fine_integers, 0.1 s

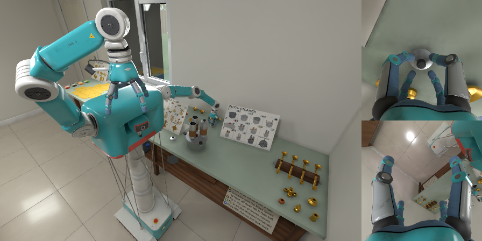R 365 -209 730, 0 0 -100, 0 100 0, 126, tips 0 -73 123, 72 0 123, 0 72 123, -72 0 123. L 192 795 36, 0 1 -100, 15 -99 -1, 43, tips 0 28 123, 28 0 123, 0 -28 123, -28 0 123. Base. Camera 784 -481 970, -51 66 -55, 79 61 0
36457,-20901,72987,-10,-31402,-24,12610,0,-7259,12320,7240,0,12327,0,7243,12326,-7242,0,12326,19219,79452,3613,-31207,-2383,48,4332,0,2848,12337,2793,0,12319,0,-2824,12331,-2802,0,12290,0,0,0

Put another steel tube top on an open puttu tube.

36459,-20912,72982,-11,-31406,-24,12610,0,-7253,12323,7235,0,12329,0,7235,12329,-7235,0,12329,19200,79512,2812,-31187,-2378,41,4375,0,2803,12327,2803,0,12315,0,-2841,12330,-2793,0,12296,15,0,1
